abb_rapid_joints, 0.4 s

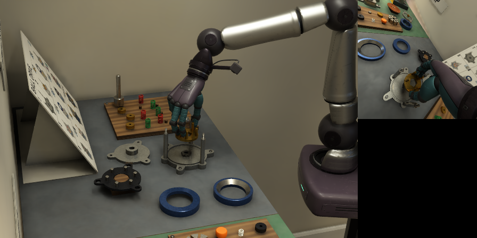R joints 29 9 35 97 29 55 -64, 494 118 87, 0 0 -100, 56 83 0, 49, tips 14 14 125, 23 78 125, 6 78 125, -10 41 58, -21 41 53. Torso joints 493. Base. Camera 454 1466 844, 4 -88 -48, -100 -6 3
MoveAbsJ [28.8,8.6,34.7,97.2,28.7,54.9,-63.7], vmax, fine, tool0;
g_MoveTo 48.6;
Set_thumb [14.3,14.3,124.9];
Set_index [23.3,77.5,125.3];
Set_middle [6.5,78.4,125.3];
Set_ring [-9.7,41.4,58.1];
Set_little [-21.4,41.4,52.9];
Set_torso [493.0];
Set_base [0.0,0.0,0.0];

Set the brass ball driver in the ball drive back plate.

MoveAbsJ [28.6,10.1,34.6,100.8,29.3,50.5,-66.3], vmax, fine, tool0;
g_MoveTo 34.0;
Set_thumb [14.8,20.5,124.3];
Set_index [23.5,74.5,125.5];
Set_middle [5.9,75.8,124.6];
Set_ring [-9.9,40.9,58.6];
Set_little [-21.1,41.3,52.8];
Set_base [0.1,0.1,0.0];
